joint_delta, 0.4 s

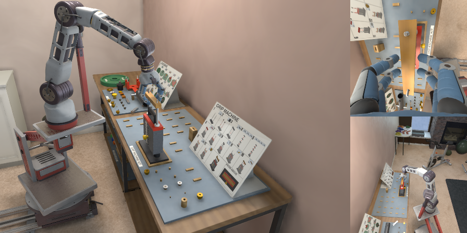R joints -27 16 98 8 59 135, 751 271 324, 5 15 -99, -37 -92 -16, 39, tips 18 -27 146, 18 28 146, -18 27 146, -18 -27 147. Torso joints 418. Base. Camera 1613 -484 798, -61 65 -44, 72 70 4

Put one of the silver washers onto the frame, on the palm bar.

R516504432496567493497t500502500i500495499m500495499r500505499 B500500500
